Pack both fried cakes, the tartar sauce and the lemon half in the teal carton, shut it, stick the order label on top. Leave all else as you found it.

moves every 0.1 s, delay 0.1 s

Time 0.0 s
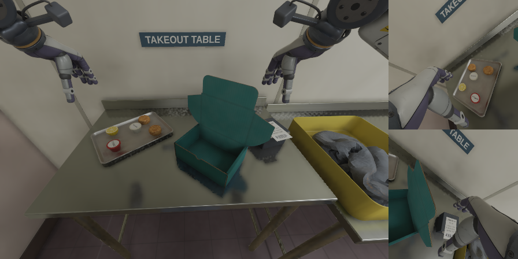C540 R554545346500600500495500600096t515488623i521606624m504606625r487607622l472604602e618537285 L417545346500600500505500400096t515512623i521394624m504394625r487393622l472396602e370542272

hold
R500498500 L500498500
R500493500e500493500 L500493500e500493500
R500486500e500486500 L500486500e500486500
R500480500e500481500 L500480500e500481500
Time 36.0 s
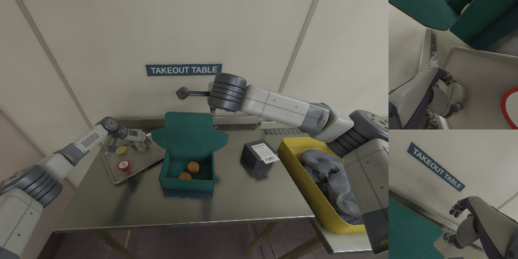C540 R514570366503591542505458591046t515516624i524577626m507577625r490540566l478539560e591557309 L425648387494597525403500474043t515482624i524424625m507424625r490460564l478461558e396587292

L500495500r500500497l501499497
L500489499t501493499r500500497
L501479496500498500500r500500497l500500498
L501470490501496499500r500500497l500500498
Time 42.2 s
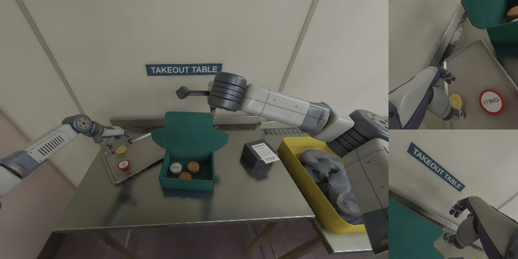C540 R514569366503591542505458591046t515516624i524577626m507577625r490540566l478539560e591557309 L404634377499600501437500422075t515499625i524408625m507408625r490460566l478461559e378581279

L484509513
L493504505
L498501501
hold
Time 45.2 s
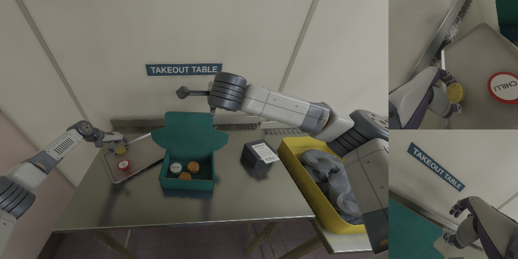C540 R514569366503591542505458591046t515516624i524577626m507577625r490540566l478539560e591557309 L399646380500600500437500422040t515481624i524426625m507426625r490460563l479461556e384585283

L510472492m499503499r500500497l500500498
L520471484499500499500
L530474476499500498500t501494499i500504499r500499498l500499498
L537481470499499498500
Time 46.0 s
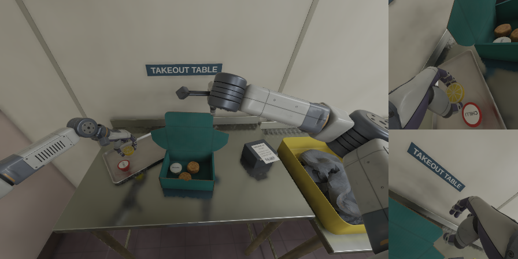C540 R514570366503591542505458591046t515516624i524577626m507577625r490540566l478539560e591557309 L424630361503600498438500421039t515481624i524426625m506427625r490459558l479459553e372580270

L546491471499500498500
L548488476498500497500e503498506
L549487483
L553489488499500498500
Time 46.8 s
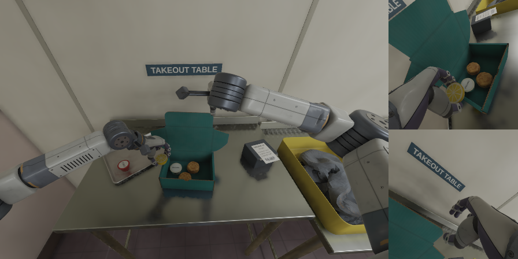C540 R514570366503591542505458591046t515516624i524577626m507577625r490540566l478539560e591557309 L468623346510599494439502421039t515481624i524426625m506427625r490458558l479459553e383584282

L554502494497500496500e533508526
L554502494496500495500
L552504494495499495500
L543503496495499496500
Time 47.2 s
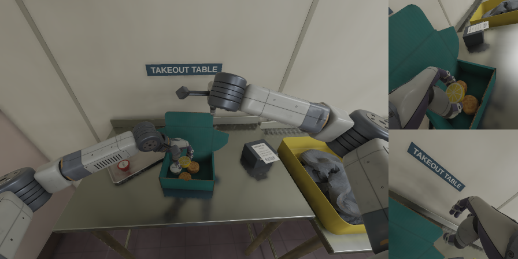C540 R514569366503591542505458591046t515516624i524577626m507577625r490540566l478539560e591557309 L492624343516598489439501421039t515481624i524426625m506427625r490458558l479459553e398588293

L533502497496499496500
L518501498
hold
L500500500
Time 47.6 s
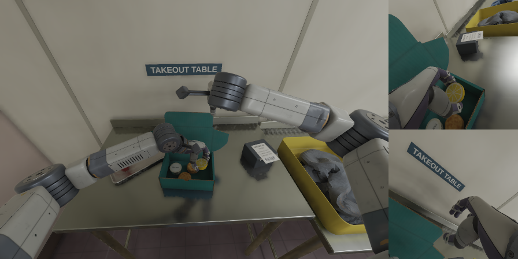C540 R514569366503591542505458591046t515516624i524577626m507577625r490540566l478539560e591557309 L504625342520597484440499420039t515481624i524426625m506427625r490458558l479459553e404590296

hold
hold
hold
L500505500
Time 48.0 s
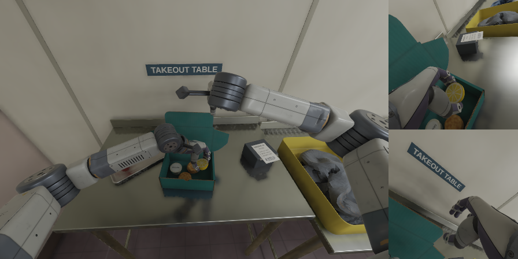C540 R514569366503591542505458591046t515516624i524577626m507577625r490540566l478539560e591557309 L504625342520597484440500420039t515481624i524426625m506427625r490458558l479459553e405591296

L499513500
L499524499500500499500
L500532499
L500535500t499494499m501502500r500499499
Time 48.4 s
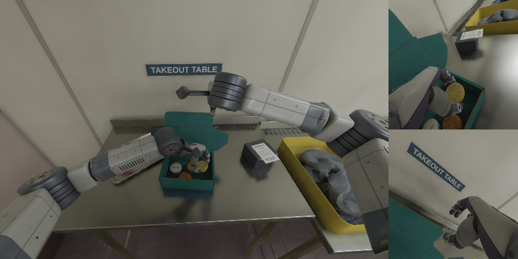C540 R514569366503591542505458591046t515516624i524577626m507577625r490540566l478539560e591557309 L504630342521597484440500420039t515481624i524426625m506427625r490458558l479459553e405593294

L500532500e502510494
L500525500
L500517500
L500511499
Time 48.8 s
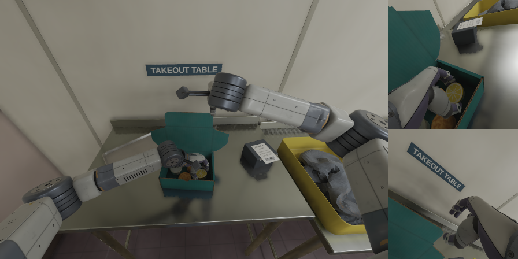C540 R514570366503591542505458591046t515516624i524577626m507577625r490540566l478539560e591557309 L504645342521596484440500420039t514481624i524426625m507426625r490458557l479459553e406599291

L501506500t502495500
L500502500
L500501500
hold
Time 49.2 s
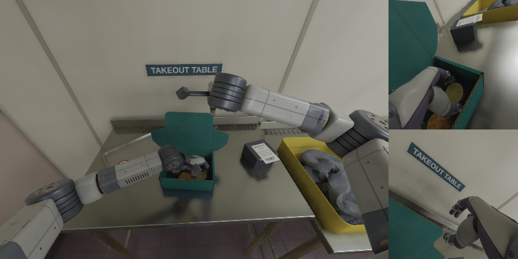C540 R514570366503591542505458591046t515516624i524577626m507577625r490540566l478539560e591557309 L504648342521596484440500420039t515481624i524426625m507427625r490458557l479459552e406600291

hold
L500499500m500503500
Lt500498500i500501500m500501500
L500499500t500501500i500499500m500499500
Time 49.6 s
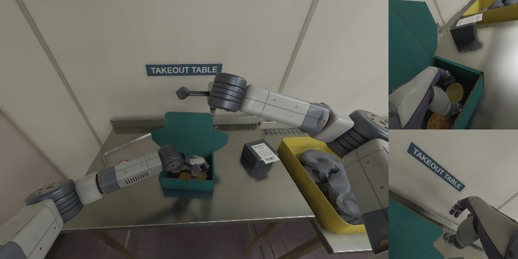C540 R514570366503591542505458591046t515516624i524577626m507577625r490540566l478539560e591557309 L504648342521596484440500420039t515481625i524426625m507427625r490458557l479459552e406600291

L500499500t500503500i500497500m500496500
Lt500505500i500495500m500495500
L500499500t500508500i500491500m500491500r500502503l500501502
L500498500t500506500i500494500m500494500r500502504l501502503
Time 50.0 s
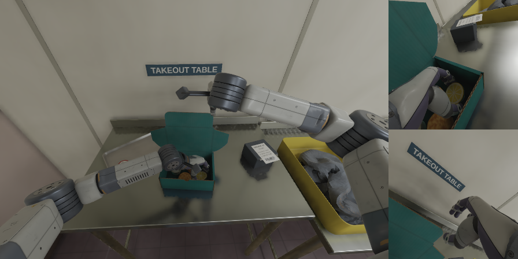C540 R514570366503591542505458591046t515516624i524577626m507577625r490540566l478539560e591557309 L504647342521596484440500420046t515484625i524423625m507423625r490458557l479459552e406600291

L500495500r500503504l500501505
L500486500r500500505
L500475500l500500503
L499466500500501500500r500499503
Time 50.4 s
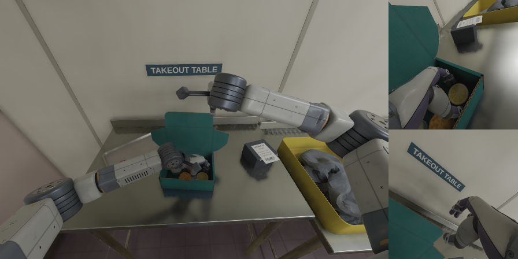C540 R514570366503591542505458591046t515516624i524577626m507577625r490540566l478539560e591557309 L505643342521596484440500420058t515490625i524417625m507417625r490460564l478461558e405598292

L497462499501503501500t500499500l501500501
L491468499502507501500
R499500500 L485480499503511501500l500500501
R495500500 L478490499503515502500
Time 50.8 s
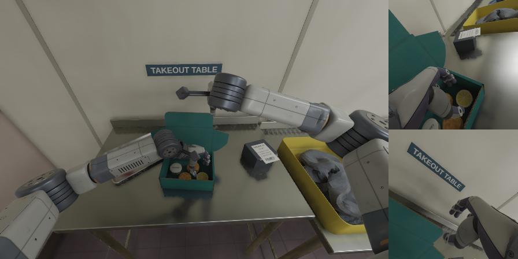C540 R513570366503591542505458591046t515516624i524577626m507577625r490540566l478539560e591557309 L502629341519597485434501425057t515490625i524417625m507417625r490460566l479461559e401591294

R490501501 L472497498504518502500
R484501501e487496507 L468500498505519502500
R479501501 L465500498505519502500
R477501501 L465499498504519502500
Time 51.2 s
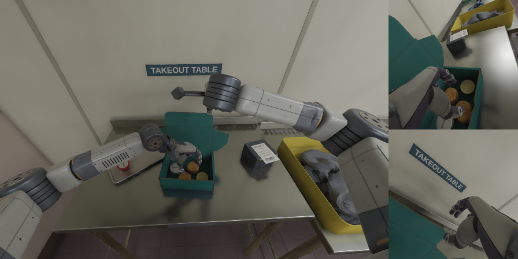C540 R508570366503591542505458591046t515516624i524577626m507577625r490540566l478539560e585556312 L489627341512599488417503445057t515490625i524417625m507417625r490460566l478461560e392587289

R477501501 L465498497504519502500e482491489
R478502501 L468499497505518502500e485491491
R478502501501500501500 L470500498505519503500
R479502501 L474502498505519503500
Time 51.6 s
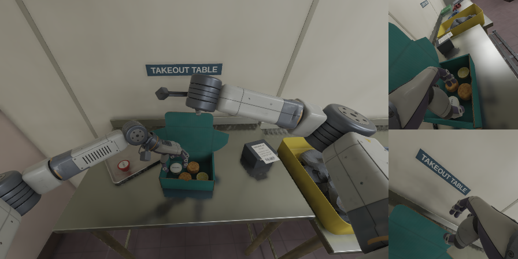C540 R500571366503591542505458591046t515516624i524577626m507577625r490540566l478539560e579556314 L476627340507599492406504467057t515490625i524417625m507417625r490460566l478461560e387585286

R481501501 L477502498504518502500
R487501501 L480503498504517502500
R493500501 L484503499504516502500
R498500500 L490502500503511502500
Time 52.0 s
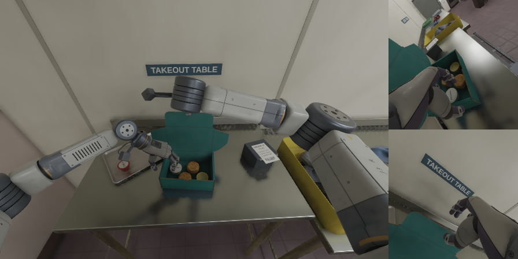C540 R492571367502591542505458590046t515516624i524577626m507577625r490540566l478539560e571556316 L465627339502600497400502494057t515490625i524417625m507417625r490460566l478461560e384584283

L496501500501506501500
L498500500
hold
L500500500
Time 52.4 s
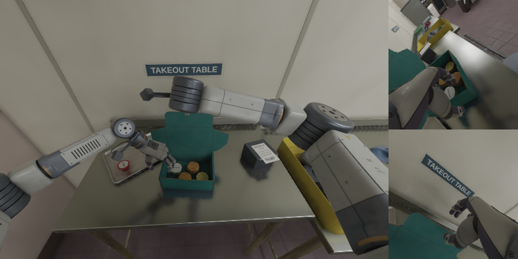C540 R491571367502590543505457590046t515516624i524577626m507577625r490540566l478539560e570556316 L462628339500600500400500505057t515490625i524417625m507417625r490460566l478461560e384584283

hold
Rt500505500i500495500m500495500 L500501500t500496500i500505500m500505500
R500503500 L500504500
R500506500i500494500m500495500 L500508500t500496500i500505500m500505500
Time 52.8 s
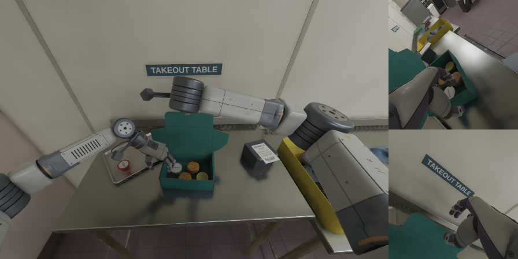C540 R491571367502590543505457590039t515519624i524573626m507574625r490540566l478539560e570557316 L462629339500600499400500505051t515487625i524421625m507421625r490460566l478461560e384584283

R500510500t500504500i500494500m500495500 L501513500501500500500t500496500i500505500m500505500
R500512500i500494500m500495500 L501516500t500496500i500505500m500505500
R500513500t500503500i500494500m500495500e503503499 L500515499t500496500i500505500m500505500
R500512500t500504500i500494500m500495500e502503500 L500513500t500495500i500505500m500505500
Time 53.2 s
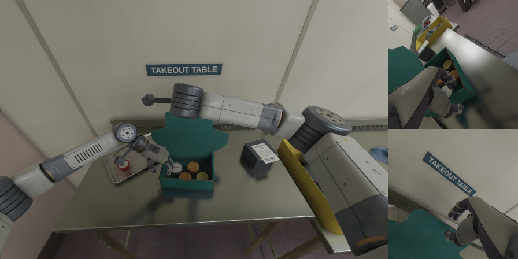C540 R491577367502591542505457590029t515523624i524566626m507568625r490540566l478539560e571560316 L462636338500600500400500505040t515482625i524427625m507427625r490460566l478461560e385587282

R500512499t500504500i500494500m500495500 L500509500t500495500i500505500m500505500
R500512500t500504500i500494500m500495500 Lt500495500i500505500m500505500
R499510501t500504500i500494500m500495500 L499499501t500495500i500505500m500505500
R500511500t500504500i500494500m500495500 Lt500494500i500505500m500505500
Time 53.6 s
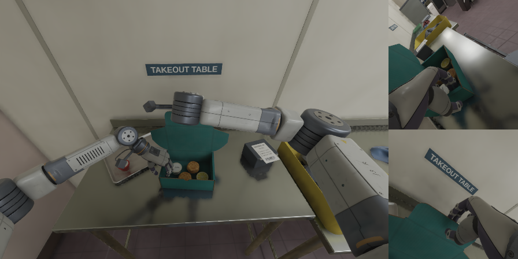C540 R491581367502591542505458590017t515527624i524559626m507561625r490540566l478539560e571561316 L462637339500600500400500505028t515477625i524433625m507433625r490460566l478461560e385587282

R500507499t500504500i500494500m500495500 Lt500494500i500505500m500505500
R500505499t500504500i499493499m500495500 Lt500494500i500505500m500505500
Rt500505500m500495500 Lt499494500i500505500m500505500
Rt500505500m500495500 Lt499494500i500505500m500505500
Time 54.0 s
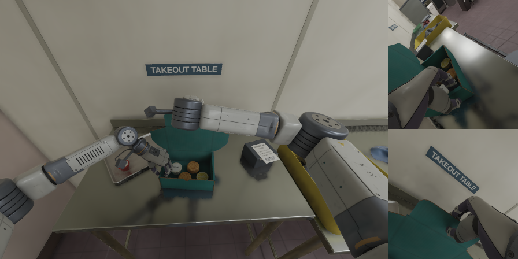C540 R491583367502590542505457590005t515532624i524551625m507555625r490540566l478539560e572562316 L462637339500600500400500505014t515469625i524439625m507440625r490460566l478461560e385587282

Rt500505500i500499500m500495500 Lt500494500i500505500m500505500
Rt500503499m500499499 Lt500494500i500505500m500506500
Rt500507497i499495498m499498498r500500498l501500498 Lt500494500i499501500m500500499
Rt501512496i498492497m499496497r500500497 Lt501494498i499503499m499503498
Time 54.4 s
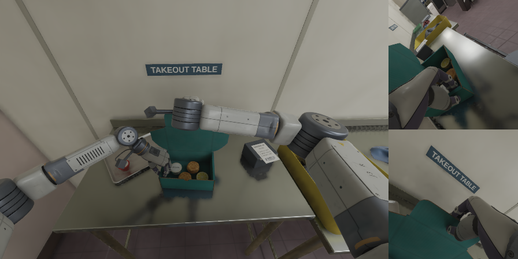C540 R491583367502591542505458590002t515535624i524551625m506552625r490540565l479539559e571563316 L462636339500600500400500505007t515465626i524443626m507443626r490460566l478461560e385587282

Rt501513496r500500497l501501497 Lt501488496i498505498m499506497r500500498l501500498
Rt501513496i498493497m500495498r500500497 Lt502485494i498508497m499509496r500500497
R500500498504499500500t501513496r500500497l501500498 Ll501499497
R499501495508499499500i498493497r500500497l500500498 L500500499t501485494i499509497m499509496r500500497
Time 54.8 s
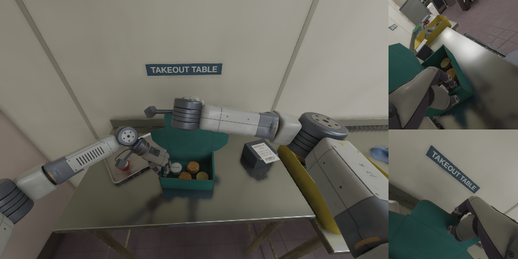C540 R491583366502590544505456590000t515536624i524550625m506550624r490540562l479540556e572563316 L462637339500600500400500505005t515463625i523443626m506443625r490460563l479460557e385587282

R499503491513499499500r500500497l500500498 L501500497500499500500r500500497l501500498
R498505488517499499500e503504499 L500500496500498500500r500500497l500500498
R498507487518498499500r500501497l500501498 L500500496
R499509487519498499500 L500500496500499500500t502484495m500508497r500499497l500500498
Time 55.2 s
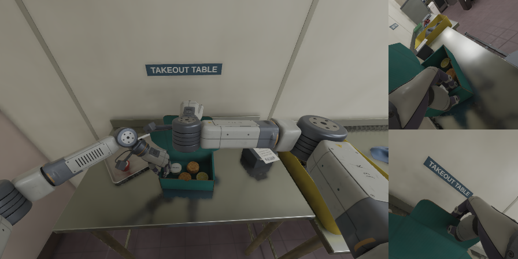C540 R490585363502577563502437577000t515536624i524550625m506550624r490540559l479540553e573565315 L462637338500600501400500503005t514464624i524444625m506444625r490460560l479460555e384588281

R499512489519498499500 L500500496500498500500
R499515491519498499500i497491497r500501499l500501498 L500500496r500499497l500499498
R499518492519498499500e496512499 L500500495499499501500
R499520492518499499500e494513499 L500500495499498500500
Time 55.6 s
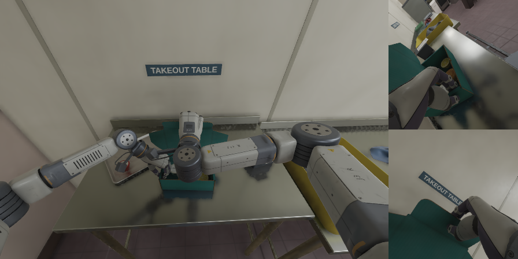C540 R490587358500556583500417556000t515538623i523551626m506551625r490542557l478541551e572570315 L463637336500600501400500501005t514464625i524444626m506444626r490459557l478459552e383588281

R499521494518499500500t502510497i498490496m499494497r499501499e493514499 L500500496r499499499l500499498
R499522495518498500500e494523496 L500500496500499500500
R499523496518498499500e498534492 L500500496500499500500
R499522496518499499500e499540488 L500500495499498500500
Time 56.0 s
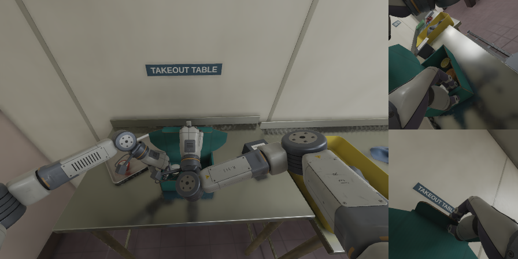C540 R490593356497531595500405531000t515537624i524550626m506551624r490542556l478541551e570579313 L463637335500600501400500498005t514464625i524444626m506444626r490458556l478458551e382587279

R498521497518499500500e499539486 L500500495
R499520499518498500500e499535485 L499500496500499500500
R499517501515498500500e500529487 L500500497500499500500
R499512501510499500500e500523489 L500500497
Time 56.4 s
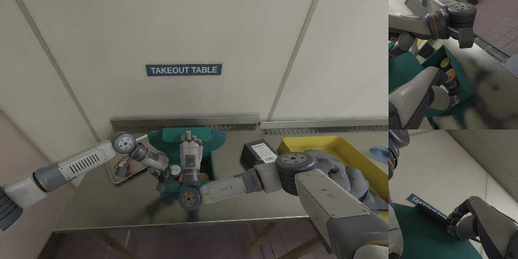C540 R489599355495505600501400505000t515536624i524550626m506551624r490542556l478541551e570594307 L463637334500600501400500496004t514464625i524444626m506444626r490458556l478458551e381587278

R499503498502500499500e505516490 L500500497499499500500
R500494494496500499500e510511491
R500487493491500499500e512507493
R500483495489500499500t501512496m500496499r500501500e510501497
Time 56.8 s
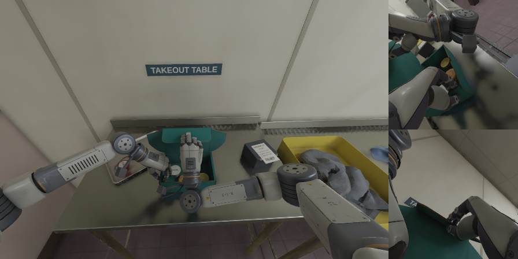C540 R489596353495507600500400507000t515536624i524550625m506550624r490542556l478541551e573599304 L463637333500600500400500495004t514464625i524444626m506444626r490458556l478458551e381587278

R500486497491500499500
R500491499494500500500
R500497500497500500500
hold
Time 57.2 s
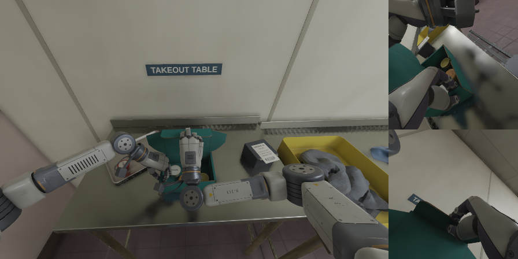C540 R489593352495517598499401517000t515537624i524550625m506550625r490543556l478541551e575598304 L463637333500600500400500495005t514464625i524444626m506444626r490458556l478458551e381587278

hold
R500500500t501506498i498495498m500498499 Lt501492498i499504499m500504499
R500499500t499500500i500499500m500499500 L500499500t500501500i500501500m500501500
Rt500498500i500502500m500502500 L500498500t500502500i500498500m500498500
R500499499t500496500i500504500m500504500 L499496500t500504500i500496500m500496500
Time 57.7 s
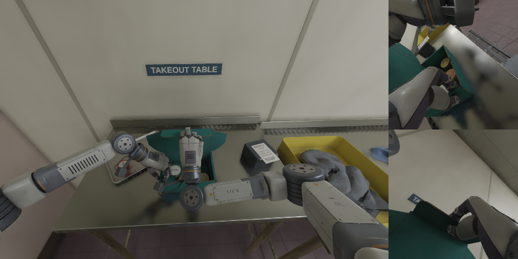C540 R489592352495517598499401517001t515535624i524551626m506551625r490543556l478541551e575597304 L463637333500600500400500495008t514466625i524443626m506443626r490458556l478458551e381587278

R500497494t500490500i501513499m500514500r500499502l500499501 L499488500t500509499i501489499m500489499r500501502l500501501
R501494488t500477500i501529498m500520500r500500504l501498505 L499481500500498499500t500519499i500481499m500479499r501503503l501503503
R502491480t500475500i500538495m500523501r500498505l500499504 L497478501499494497500t501522500i499478500m500478500r500501506l500501504e493489497
R504489475t500485499i499524498m500520500r500499503l500499503e503506495 L494478503497491495500i499483500m500484500r500501504l501501503
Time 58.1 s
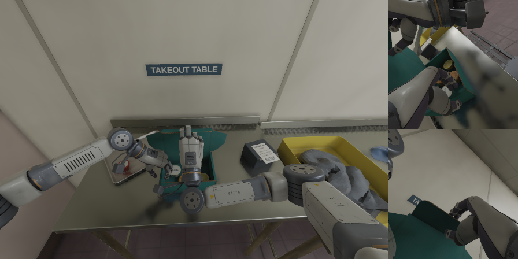C540 R490590347495517598499402517045t515515625i525577624m506572625r490542560l478540554e575598303 L462630333502600499400502491044t515483625i524424625m506423626r490460560l478460553e379584277

R510490477499500502500t500495500i499508501r500500502l501499504e509512489 L491482504496487493500i500492500r500500503l501500505
R517492483497500505500i500498502r500500502l501499504e515512487 L488486506496485491500r500500502
R524496490495499510500r500500502e521515481 L487487506496484491500r500500502l500500504
R530501497494499514500r500500502e526514478 L488487506495483491500r500500502l500500502
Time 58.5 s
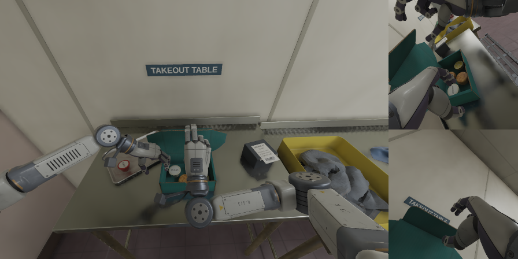C540 R497587339493521597507403522060t515509625i524585625m507584625r490541563l479539558e582603298 L458623335515599495406513470060t515491625i524416625m507415626r490460563l479461558e374582272

R534504502493498516500i500499500r500500502l500500501e529506480 L488487505495483491500r500500502
R534505505492498517500e530500483 L488487505496484491500r500500502
R531507508491498517500r500499501e528498484 L489488504496484491500
R529509510490498517500r500499501e527496484 L490487505496484490500
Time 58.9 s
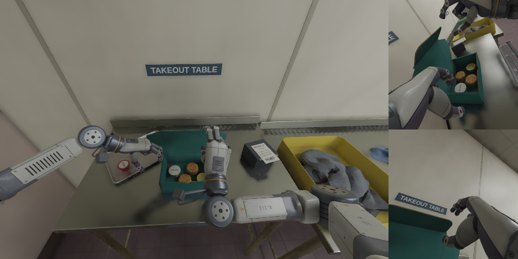C540 R510589341483530594529411534060t515510625i524584625m507584625r490541565l478539559e594604290 L454617337530595494419522446060t515491625i524416625m507415626r490460566l479461559e369580264

R527512511491498517500e525495484 L490489504496484491500
R526513512491499517500 L490488504495483491500
R523514514490499516500 L491488504495483491500
R521514515490498516500 L492489504496484491500
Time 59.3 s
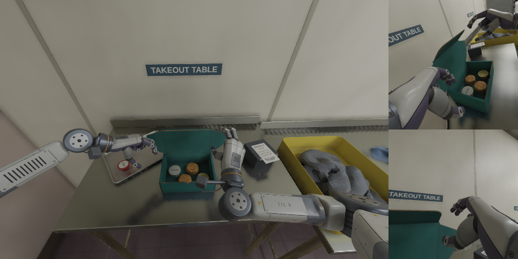C540 R521595346472538588549427547060t515510625i524584625m507584625r490540566l478539559e605602283 L450611339544590497439528426060t515491625i524416625m507415626r490460566l479461559e365578258

R519514515491498516500 L492489504496484491500
R519513516491498517500 L492489504496484491500
R518512516490498517500e515489490 L492489504496484491500
R517510515490499516500e514489492 L493490504496484491500
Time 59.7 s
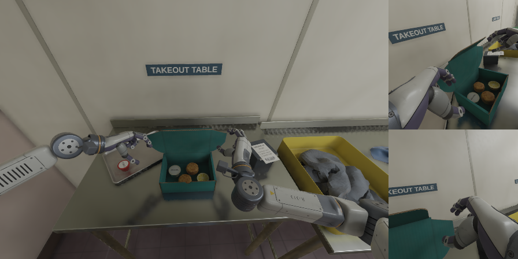C540 R528601352460541582562446557060t515510625i524584625m507584625r490540566l478539559e611600278 L447607341554584503459530414060t515491625i524416625m507415626r490460566l479461559e363575253

R517508516491499516500e513489492 L494491505497483491500
R517508516491499516500e513489492 L494491505497483491500
R517507515490499517500 L494491506496483490500
R515506515490498516500 L494493507496483490500
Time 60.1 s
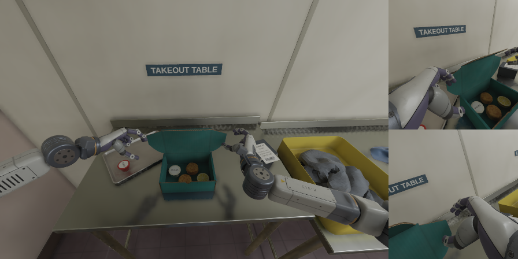C540 R536605360447541574572475565060t515510625i524584625m507584625r490540566l478539559e618594274 L444602344564575516490529405060t515491625i524416625m507415626r490460566l479461559e360572248

R512505514491499515500 L494496508497484491500
R509504513492499514500 L494498509497483491500
R504503509494499510500 L494500510497483490500
R501501506497500505500 L494502510498483490500
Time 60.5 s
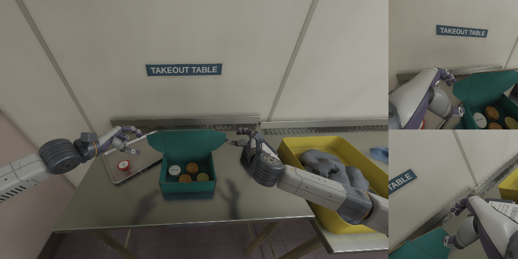C540 R539606365438538568573498568060t515510625i524584625m507584625r490540566l478539559e620592272 L442600348569567529518524404060t515491625i524416625m507415626r490460566l479461559e361576246

R500500503499500502500 L494504509498483491500
L494505509498483491500
L495505509499483490500
L496506509500483489500
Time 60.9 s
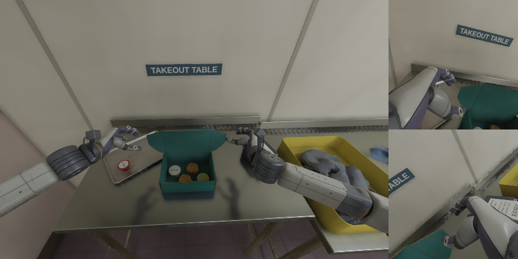C540 R539606365437537568573500568060t515510625i524584625m507584625r490540566l478539559e620592272 L439602353568558545544517412060t515491625i524416625m507415626r490460566l479461559e364586246

L497507509500484490500e513528502
L497508509500484490500e515528504
L499508508500484490500
L500507508501484489500
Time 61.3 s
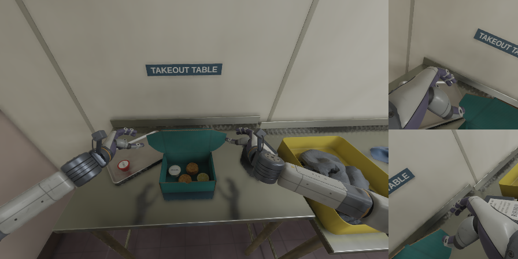C540 R539606365437537568573500568060t515510625i524584625m507584625r490540566l478539559e620592272 L438604357563547562566508426060t515491625i524416625m507415626r490460566l479461559e371599247

L502506507501486490500
L503506505501488492500
L503504503501492495500
L502502502501496497500
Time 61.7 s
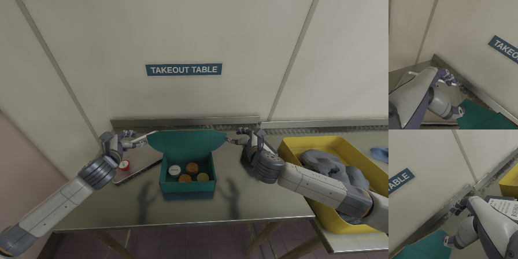C540 R539606365437537568573500568060t515510625i524584625m507584625r490540566l478539559e620592272 L438606360557539572578501438060t515491625i524416625m507415626r490460566l479461559e378609248

hold
hold
hold
R496500501t500504500i500495500m500495500 L504500501t500496500i500505500m500505500
